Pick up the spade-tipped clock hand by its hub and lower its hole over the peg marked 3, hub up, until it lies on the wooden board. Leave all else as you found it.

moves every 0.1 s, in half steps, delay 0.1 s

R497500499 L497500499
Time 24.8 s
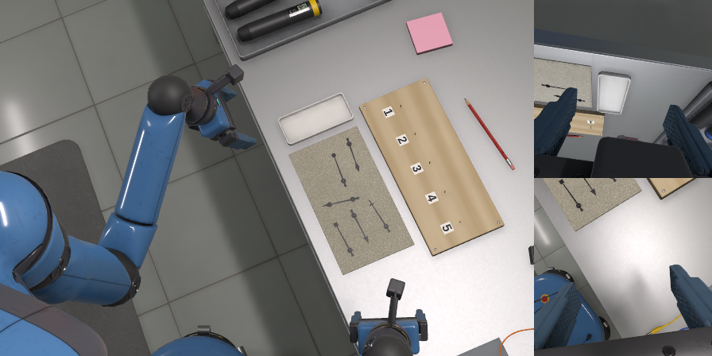C570 R519884322505590543600494500094e460857242 L454886418539590519463497593094e400857335

L505502491507512501500
L515504480517532504500
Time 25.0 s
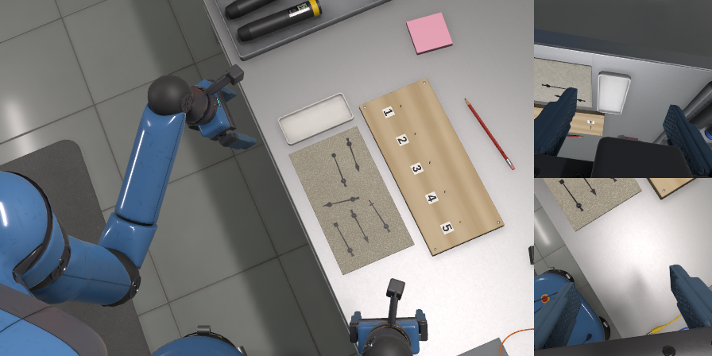C570 R519884322505590543600494500094e460857242 L454886417539590519467495594094e400857334

L525508467527550508500
L535508459537566510500
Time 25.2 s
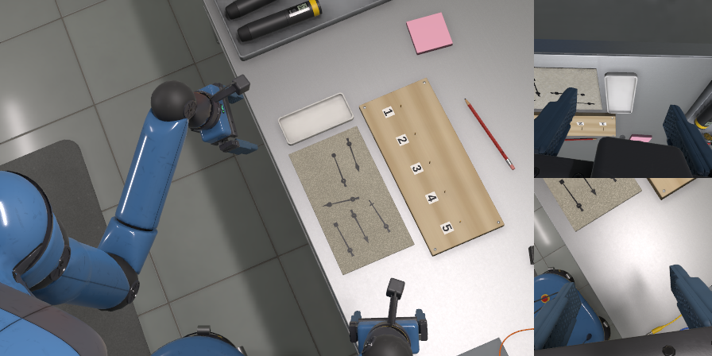C570 R519884322505590543600494500094e460857242 L457887414540589521485484598094e399858331

L539510455540574511500
L541512454542574512500
